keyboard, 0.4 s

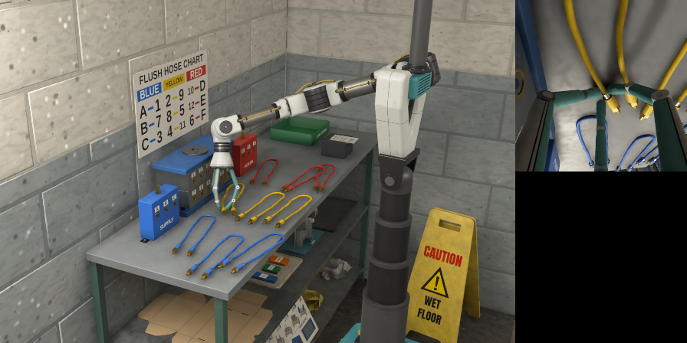R -127 1015 2124, 0 93 -36, 66 -27 -70, 13, tips 0 -6 199, 14 9 199, -14 8 199. Base. Camera 1027, 0 38 93, 100 -1 0

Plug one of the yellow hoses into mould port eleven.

> s1 x2 thumb 0 1 0
